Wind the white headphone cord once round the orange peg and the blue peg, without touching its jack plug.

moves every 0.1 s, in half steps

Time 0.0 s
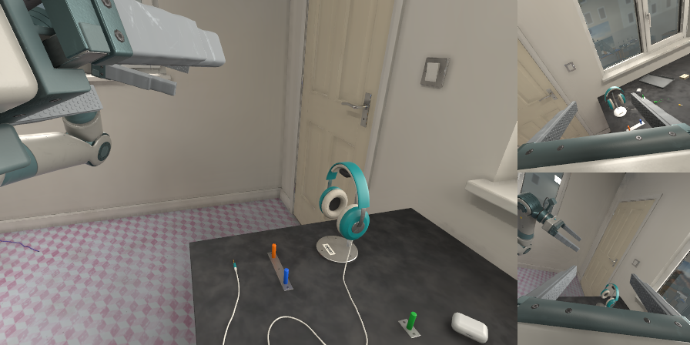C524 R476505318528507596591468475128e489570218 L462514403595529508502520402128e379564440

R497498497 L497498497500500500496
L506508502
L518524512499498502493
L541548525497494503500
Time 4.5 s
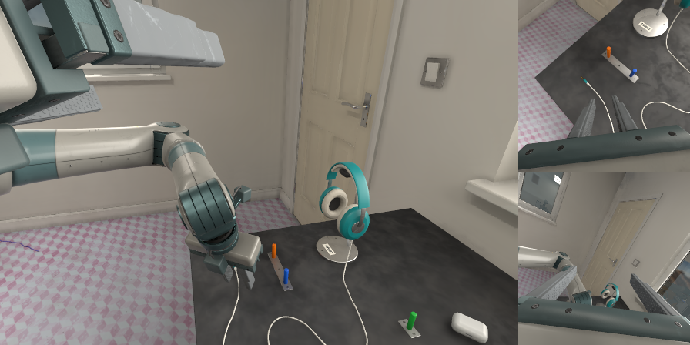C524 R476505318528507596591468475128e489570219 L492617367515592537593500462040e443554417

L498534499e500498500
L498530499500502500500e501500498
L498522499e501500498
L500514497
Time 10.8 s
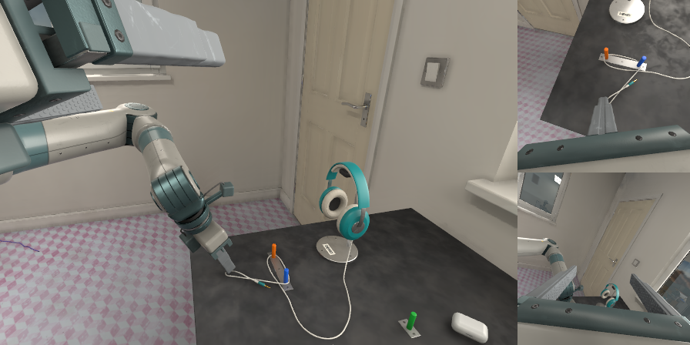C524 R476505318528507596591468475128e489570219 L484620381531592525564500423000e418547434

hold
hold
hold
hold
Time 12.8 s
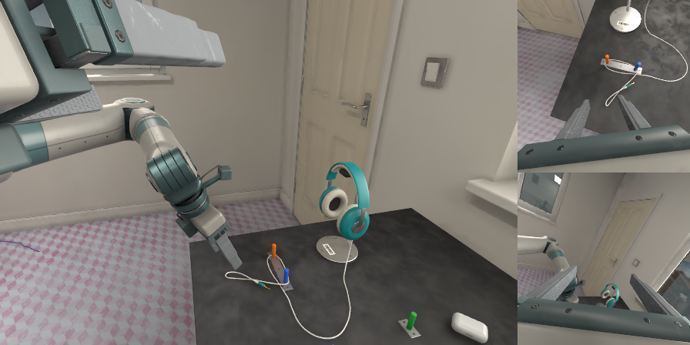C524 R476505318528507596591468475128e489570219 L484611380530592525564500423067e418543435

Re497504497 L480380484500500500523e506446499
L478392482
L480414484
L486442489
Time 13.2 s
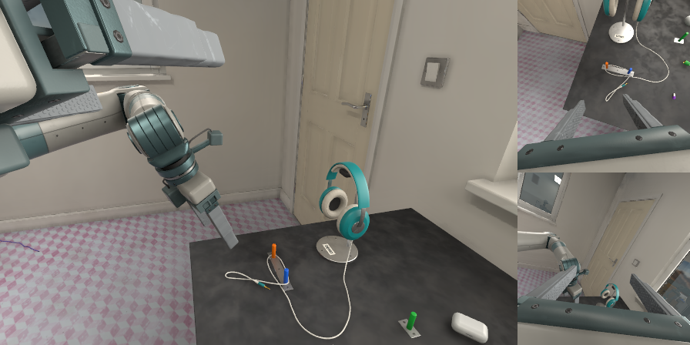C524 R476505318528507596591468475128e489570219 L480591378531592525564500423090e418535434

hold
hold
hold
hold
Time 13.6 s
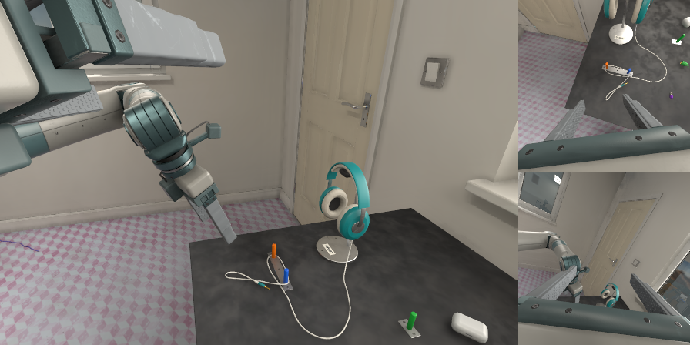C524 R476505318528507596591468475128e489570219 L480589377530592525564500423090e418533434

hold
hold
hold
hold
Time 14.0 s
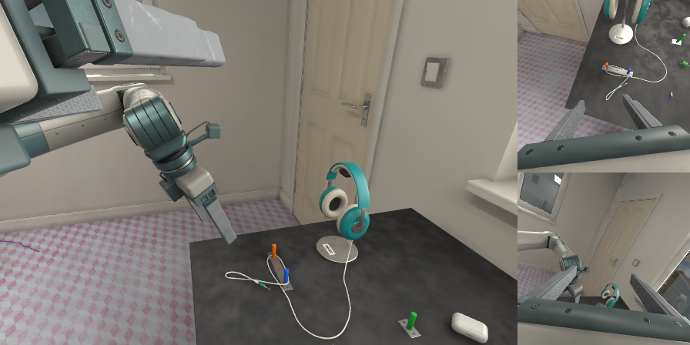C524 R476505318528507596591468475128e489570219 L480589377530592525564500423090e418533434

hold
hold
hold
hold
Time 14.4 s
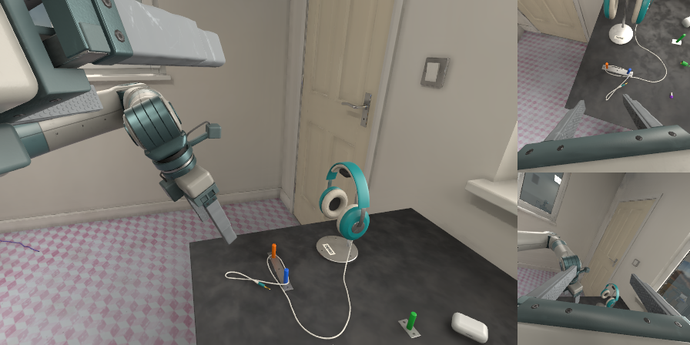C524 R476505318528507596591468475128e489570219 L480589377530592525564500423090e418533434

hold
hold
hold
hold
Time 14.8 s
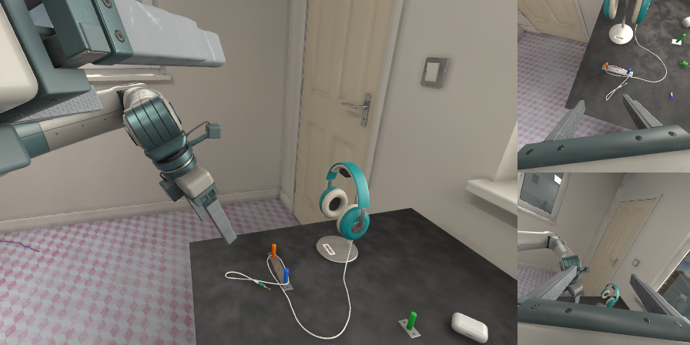C524 R476505318528507596591468475128e489570219 L480589377530592525564500423090e418533434

done
